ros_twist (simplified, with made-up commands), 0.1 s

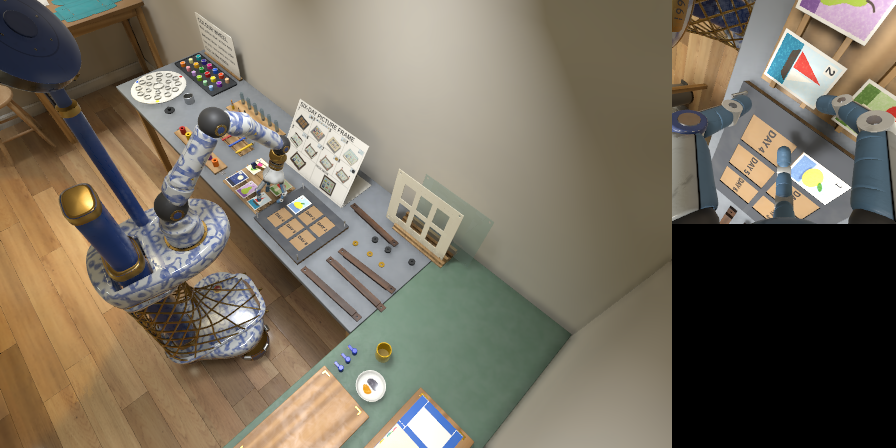R 422 28 891, -37 -4 -93, 92 11 -37, 76, tips 0 -46 146, 40 23 146, -40 23 147. Base. Camera 48 -1035 2186, 33 49 -81, 83 -56 0

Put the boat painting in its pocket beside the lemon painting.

twist: {linear: {x: -0.130, y: 0.103, z: -0.009}, angular: {x: 0.00, y: 0.00, z: 0.00}}
gripper: {position: 0.077}
thumb: {thumb_x: 0.000, thumb_y: 0.000, thumb_z: 0.000}
index: {index_x: 0.000, index_y: 0.000, index_z: 0.000}
middle: {middle_x: 0.000, middle_y: 0.000, middle_z: 0.000}
cmd_vel: {linear: {x: 0.000, y: 0.000}, angular: {z: 0.00}}
